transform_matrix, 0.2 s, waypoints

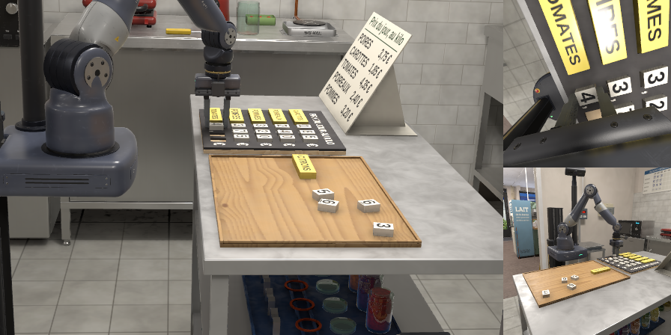R 364 310 34, 0 1 -100, 100 1 0, 35. Base. Camera 267 -1739 594, 9 95 -31, 100 -8 4
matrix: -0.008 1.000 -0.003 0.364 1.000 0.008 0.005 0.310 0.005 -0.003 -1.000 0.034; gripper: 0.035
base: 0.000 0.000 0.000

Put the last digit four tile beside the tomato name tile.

matrix: 0.001 1.000 -0.002 0.364 1.000 -0.001 0.006 0.310 0.006 -0.002 -1.000 0.033; gripper: 0.026
base: 0.000 0.000 0.001
